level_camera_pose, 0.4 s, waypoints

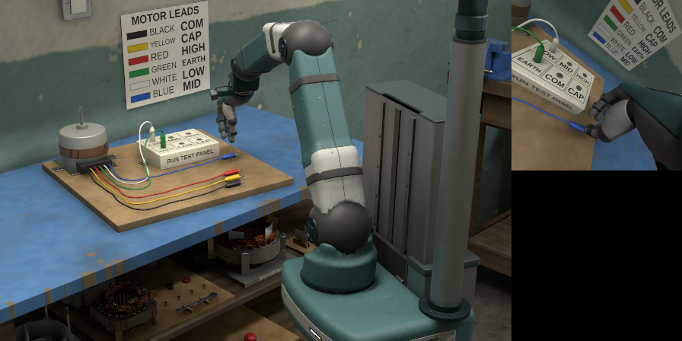R -69 680 1928, 2 100 1, -36 0 93, 17, tips 15 31 124, 24 62 125, 7 62 125. Base. Camera 760, 0 37 93, 100 0 0
R483670732502600501464500593017t500500500i500500500m500500500 B500500500

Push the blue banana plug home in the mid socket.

R483681732i500501500
